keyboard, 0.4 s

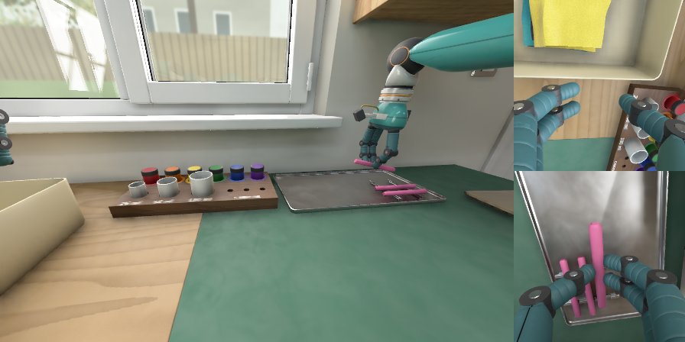R 313 148 436, -4 100 3, -2 -3 100, 7, tips 0 -13 145, 12 12 146, -12 11 147. L -329 69 183, -3 98 17, -20 -18 96, 42, tips 0 30 145, 12 -29 147, -12 -29 147. Base. Head -12 22. Camera 232, 0 37 93, 100 0 0

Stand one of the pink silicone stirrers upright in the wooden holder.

R> a44 r13 s9 i1 e5 j11 x7 L> x1
